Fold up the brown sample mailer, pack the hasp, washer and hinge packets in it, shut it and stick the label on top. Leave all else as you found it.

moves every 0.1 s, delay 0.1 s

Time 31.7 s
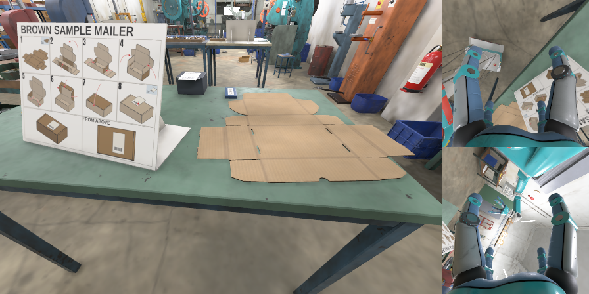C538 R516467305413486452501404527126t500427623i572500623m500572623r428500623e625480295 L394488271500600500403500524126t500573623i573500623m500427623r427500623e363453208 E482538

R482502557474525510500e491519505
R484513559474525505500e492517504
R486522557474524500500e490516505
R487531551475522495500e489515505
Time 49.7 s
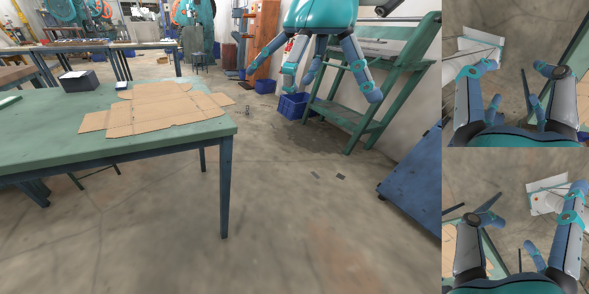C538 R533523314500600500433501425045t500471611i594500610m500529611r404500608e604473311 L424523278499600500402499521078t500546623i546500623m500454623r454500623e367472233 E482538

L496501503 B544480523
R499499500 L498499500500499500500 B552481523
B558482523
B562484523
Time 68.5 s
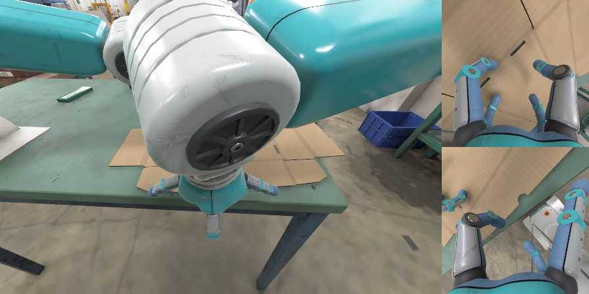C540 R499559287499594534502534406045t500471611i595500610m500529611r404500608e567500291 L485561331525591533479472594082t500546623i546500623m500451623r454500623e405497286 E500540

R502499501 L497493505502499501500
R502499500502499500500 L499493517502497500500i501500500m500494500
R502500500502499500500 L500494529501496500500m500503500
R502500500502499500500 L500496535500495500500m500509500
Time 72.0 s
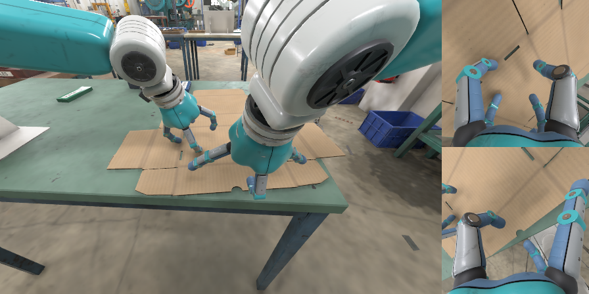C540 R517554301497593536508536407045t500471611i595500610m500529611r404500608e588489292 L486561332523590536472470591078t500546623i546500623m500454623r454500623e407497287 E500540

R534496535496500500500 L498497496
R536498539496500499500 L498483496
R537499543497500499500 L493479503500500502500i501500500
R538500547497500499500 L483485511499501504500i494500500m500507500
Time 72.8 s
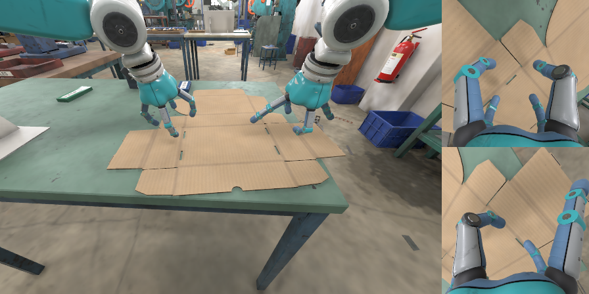C540 R548554340498597526508526404045t500471611i595500610m500529611r404500608e606481287 L465555345509595529483473595081t500546623i547500623m500451623r454500623e402487288 E500540

R529503543 L446497536496505511500i499500500
R525504538 L457498529497503509500
R520506533500500499500 L472500520498502506500
R516509528 L484503512
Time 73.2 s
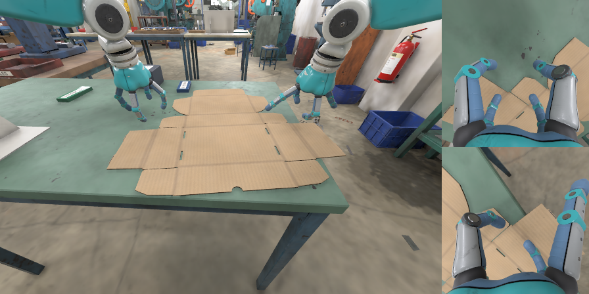C540 R559556358498597524508524403045t500471611i595500610m500529611r404500608e601483289 L446555358498597524491476597080t500546623i547500623m500453623r454500623e403485289 E500540

R511513523500500500500 L491508507
R509516520 L495511504
R506513513 L498509501
L499504500
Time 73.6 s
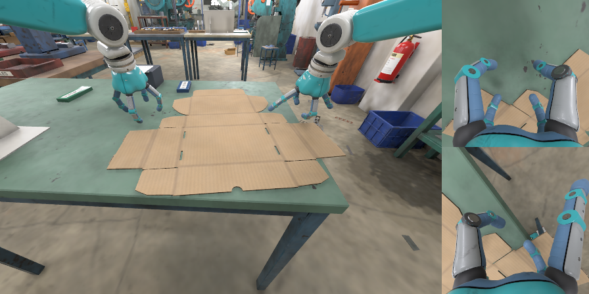C540 R563563367498597524508524403045t500471611i595500610m500529611r404500608e592489291 L443559360498597524492476597080t500546623i546500623m500453623r454500623e405487289 E500540

R500499500
hold
hold
R500502500501500500500 L500502499
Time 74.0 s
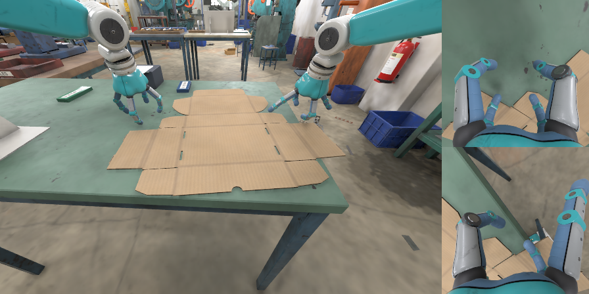C540 R563563367498597524508524403045t500471611i595500610m500529611r404500608e592489291 L443560360498597524492476597080t500546623i546500623m500453623r454500623e405487289 E500540

R500508499502500500500 L499506498
R500510498502500500500 L498508498
R500508498502499500500 L498506498
R501505496 L499503496
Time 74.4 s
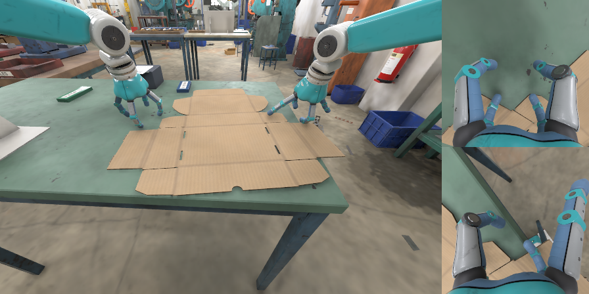C540 R563566367498596527509527404044t500471611i595500610m500529611r404500608e592491291 L443563360498597524492476597079t500546623i546500623m500453623r454500623e406489289 E500540

R501505493501500500500 L500501493
R501504490 L500500492
R502504487501501500500m500504502 L501500492m500497500
R502503484m500507503 L503500493500501500500
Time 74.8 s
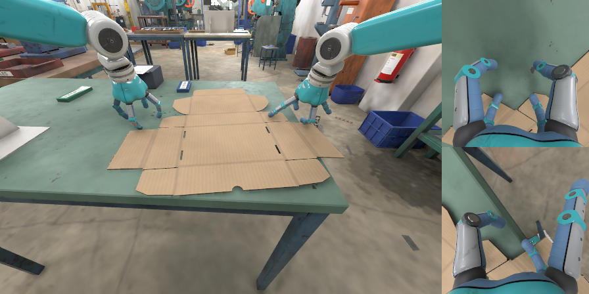C540 R564566364498596527508527404039t500471611i595500610m500524609r404500608e596491289 L443563357498597524492476597076t500546623i546500623m500456623r454500623e403489288 E500540

R502503483500502500500m500508504e515495494 L503500493500502500500m500496500
R503503482500503500500m500509504 L502500494500503500500m500495500
R502503482500503500500m500510504 L501500495500503500500
R502503483500503500500m500511504 L501500495500503500500m500494500
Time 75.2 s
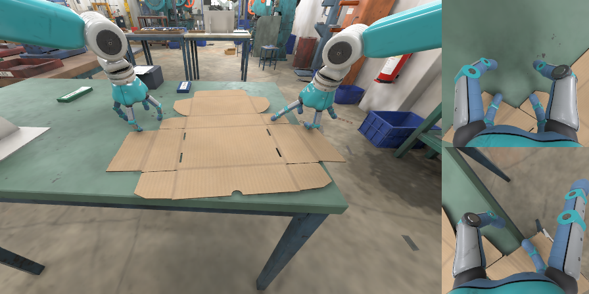C540 R565567358499596527505527404040t500471611i595500610m500524610r404500608e602489287 L444563355499597524495476597077t500546623i546500623m500456623r454500623e402489287 E500540

R502503485m500512504 L502500495
R502503488500502500500m500512504 L502500496500502500500m500494500
R501503490m500512504 Lm500494501
R501499494500501500500m500512504 L500497499m500494501
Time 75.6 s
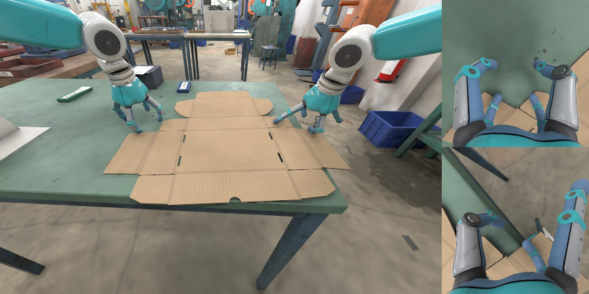C540 R566567354499596527502527404042t500471611i595500610m500526610r404500608e606488286 L444563354500597524498476597078t500546623i546500623m500455623r454500623e401489287 E500540

R500494498m500513504 L500493501m500494501
R500488501 L500489503
R500483502 L500486503m500501500
R498482497m500501501 L504486500501500499500m500503499
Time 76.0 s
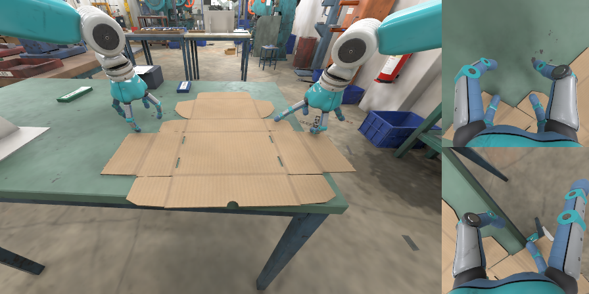C540 R566563354500596527502527404054t500471611i595500610m500538614r404500608e607486286 L444560355500597524498476597083t500546623i546500623m500450624r454500623e401487287 E500540

R494484488501500500500m500493498 L511488496501499498500m500504499
R488487475m500491498 L520490489502498496500m500503500
R482488462502500500500 L531491481503497493500
R476489451m500496498 L541493474503496491500e498501499
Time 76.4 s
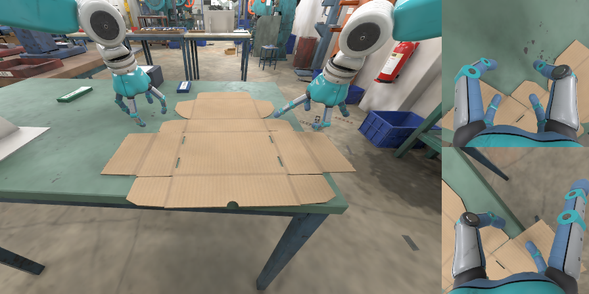C540 R561557344500596529502529404047t500471611i595500610m500531612r404500608e612482284 L453556351505596527494474596079t500546623i546500623m500453623r454500623e399486287 E500540

R471489444502500501500m500498499e508493496 L551494468503495489500e502504500
R467491443502500501500 L559495462504494487500
R463492443502500500500 L565496458505494485500
R460494447502500500500 L551497466504495488500
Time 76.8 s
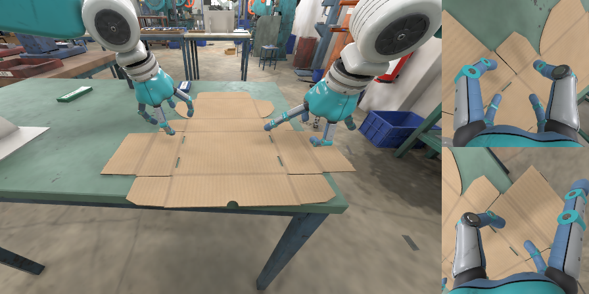C540 R547554320500595532502532405045t500471611i595500610m500529611r404500608e613481283 L478554335520592533481470594079t500546623i546500623m500454623r454500623e402490287 E500540

R461495455502500500500 L523497484
R460498463502500500500
R460499471502500501500
R460501475503500501500
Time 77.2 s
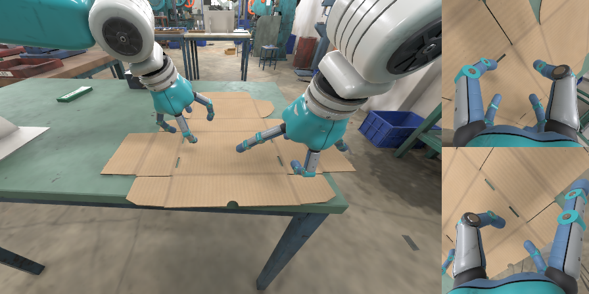C540 R530553303499594535502535406045t500471611i595500610m500529611r404500608e600487289 L484554331523591535477470593079t500546623i546500623m500454623r454500623e404492287 E500540

R460503476503500500500
R458506477503500500500
R457507478504500500500
R457509478504500500500
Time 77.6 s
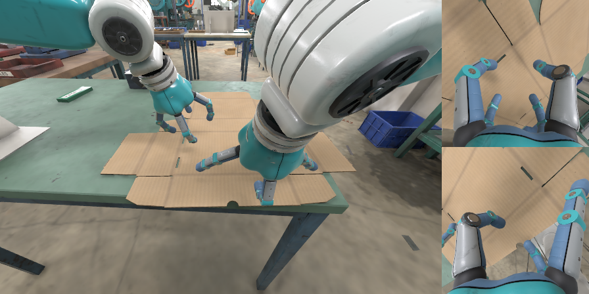C540 R513556294499592540502540408045t500471611i595500610m500529611r404500608e581494292 L484554332523591535477470593079t500546623i546500623m500454623r454500623e404492287 E500540

R456510479504500500500
R467508484503500500500
R485503492
R498500498
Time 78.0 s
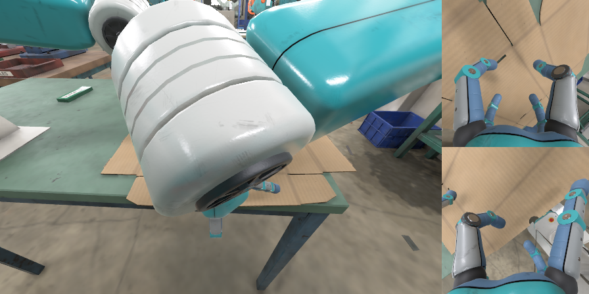C540 R499559288500590544502544410045t500471611i595500610m500529611r404500608e565499290 L484554332524591535477470593079t500546623i546500623m500454623r454500623e404492287 E500540

R501499500500500501500
hold
R500501499501500500500 L500503499
R501504499502499500500 L500511499
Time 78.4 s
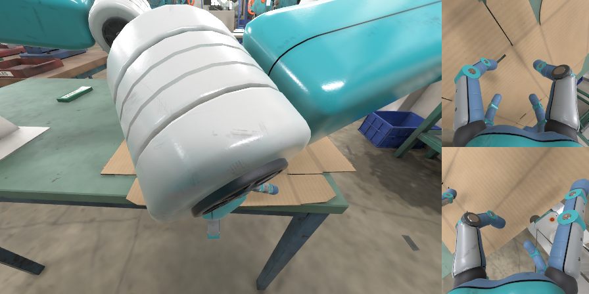C540 R499560288499590544501544410045t500471611i595500610m500529611r404500608e565500290 L484554332523591535477470593079t500546623i546500623m500454623r454500623e404492287 E500540

R501506499502499500500 L500515498500499500500
R501507500502500500500 L500514498
R500508500502500500500 L500513498
R500510500 L500512499
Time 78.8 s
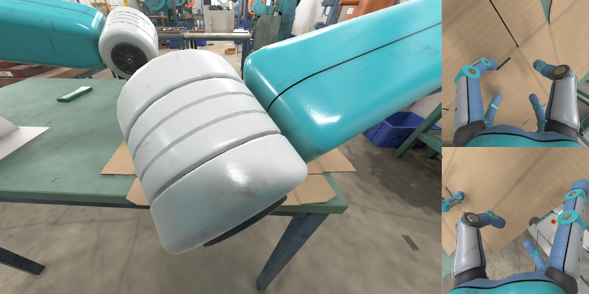C540 R500563288499588547502547412045t500471611i595500610m500529611r404500608e565501290 L484561331523591535477470593079t500546623i546500623m500454623r454500623e405496286 E500540

R500510500 L500510499
R500509501 L500513500
R500506503 L499515500
R500502504 Lm500498501
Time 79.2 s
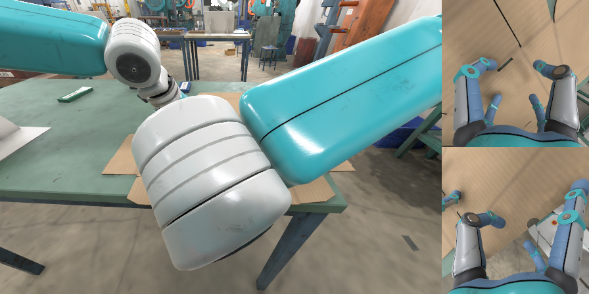C540 R500568289499588547502547412045t500471611i595500610m500529611r404500608e565503289 L484562332523591535477470593078t500546623i547500622m500455622r454500623e406497287 E500540

R501500506 Li500500502m500498502
R500499507
R500499507
R500499506 Lm500497503
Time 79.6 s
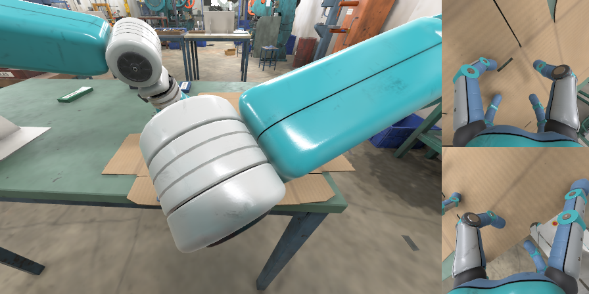C540 R500568291499588547502547412045t500471611i595500610m500529611r404500608e565503290 L484562332523591535477471593078t500546623i547500622m500455622r454500623e406497287 E500540

R500498504 Li499500502
R500496502499500500500
R500495501 Li499500502
R500494500498500500500 Lm500496503
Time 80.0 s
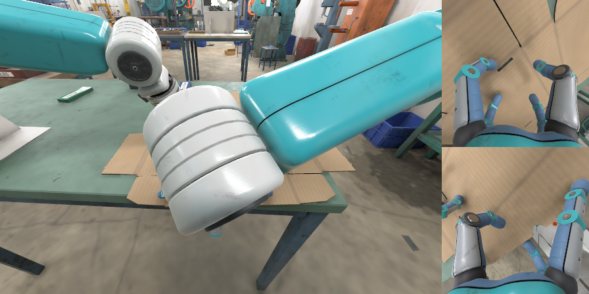C540 R500567292499588547502547412045t500471611i595500610m500529611r404500608e566502290 L484562332523591534477471593078t500546623i547500623m500455622r454500623e406497287 E500540

R499493501
R499494503499500500500 Li499500502
R500495504499500500500 Lm500495502
R500496505498500500500 Lm500495502
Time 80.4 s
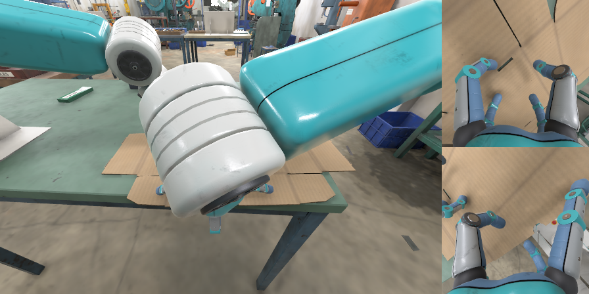C540 R500564292499589545502545411045t500471611i595500610m500529611r404500608e566501291 L484562332523591534477471593078t500546623i546500623m500455623r454500623e406497287 E500540

R500495505498500500500
R500494506498500500500 Lm500494502
R501493506498500500500
R501493506498500500500 Li500500502
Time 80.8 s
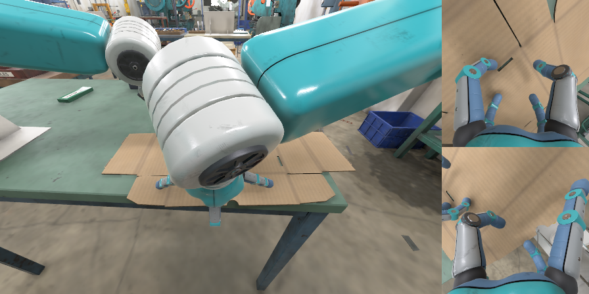C540 R500562294499590543502543410045t500471611i595500610m500529611r404500608e567499292 L484562332523591534477471593078t500546623i546500623m500455623r454500623e406497287 E500540

R500494505498500500500 Lm500493502
hold
Li500500501
hold
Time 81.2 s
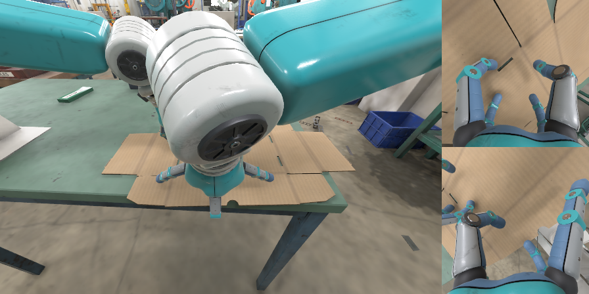C540 R500561295499591541502541409045t500471611i595500610m500529611r404500608e568498292 L484562332523591534477471593078t500546623i546500623m500455623r454500623e406497287 E500540

Lm500492501
hold
hold
R500501502 Lm500491501
R500501503 Li500500501
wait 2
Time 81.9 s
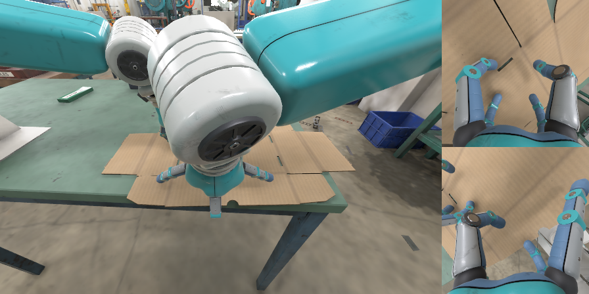C540 R500561295499591541502541409045t500471611i595500610m500529611r404500608e568498292 L484562332523591534477471593078t500546623i546500623m500455623r454500623e406497287 E500540

hold
Rt500498502i500500499m500502502r501500502 Lm500490501
Rt500488509i494500504m500512509r507500506
Rt500475512i486500509m500528513r516500511
Rt500462510i482500511m500536510r521500513
Rt500470504i485500508m500532504r518500510 Lm500489501
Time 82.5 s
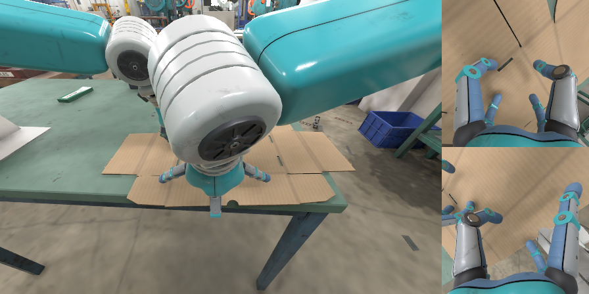C540 R500561295499591541502541409078t500455622i585500618m500546622r413500615e568498292 L484562332523591534477471593078t500546623i546500623m500455623r454500623e406497287 E500540

Rt500480499i492500503m500520499 Li501500501
Ri498500500
Rt500496499i502500498
Rt500499500i502500498m500500499r502500501 Lm500488501
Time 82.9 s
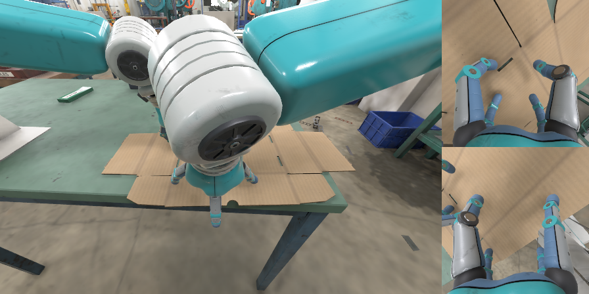C540 R500561295499591541502541409126t500429623i569500626m500572623r427500623e568498292 L484562332523591534477471593078t500546623i546500623m500455623r454500623e406497287 E500540

R502497499499507503500t500511500i494500497m500491500r510500500
R505494496499518508500t500513500i492500497m500488500r513500500
R508493494500526511500m500488500r511500500
R508493494500527512500t500507500i496500497m500489500r511500500 Lm500487501
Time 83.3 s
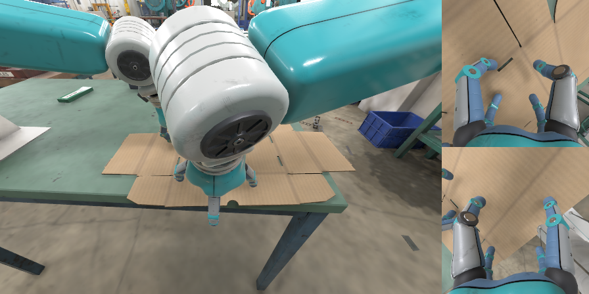C540 R501559294499591541483540410111t500438623i561500625m500563623r437500623e570501291 L484562332523591534477471593078t500546623i546500623m500455623r454500623e406497287 E500540

R507494494499525512500t500506500i492500499m500489500r511500500
R506495495499523510500t500506500i489500500m500488500r511500500
R505496496500520509500t500506500i489500500m500489500r511500500
R504496496500516507500t500506500i489500500m500488500r511500500 Lm500486501
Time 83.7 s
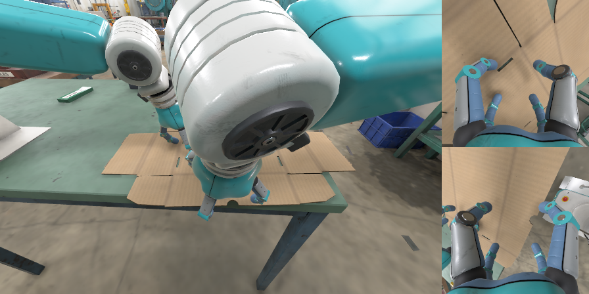C540 R504557291499591541446534423091t500446623i553500623m500550623r449500623e574507288 L484562332523591534477471593078t500546623i546500623m500455623r454500623e406497287 E500540

R504497497500512505500t500507500i489500500m500495500r510500500
R503498498500508504500t500507500i496500500m500495500r505500500
R502500498500505502500t500508500i495500500m500497500r504500500
Rt500504500i499500500m500499500r501500500
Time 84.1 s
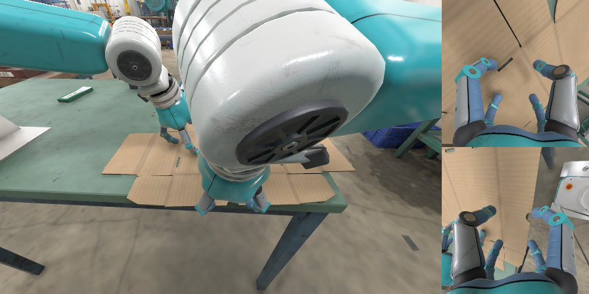C540 R506556289499591541431529433075t500454623i543500623m500542623r459500623e575510286 L484562332523591534477471593078t500546623i546500623m500455623r454500623e406497287 E500540

R500502499t500506499i485500497m500486497r514500497 Lm500485500
R500503499t500503500i498500500m500499500r501500500
R500504499t500510498i487500497m500487497r512500497
R500504500t500501500i505500501m500505501r494500501
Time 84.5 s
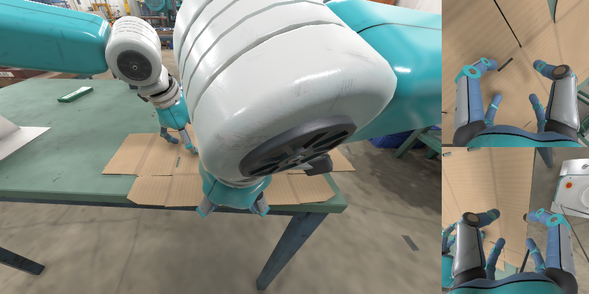C540 R506557288499591541431529434062t500460623i535500623m500535622r465500622e575511286 L484562332523591534477471593078t500546623i546500623m500455623r454500623e406497287 E500540

R500505500 Li501500501
R500505500 Lm500484501
R500506500
R500506500
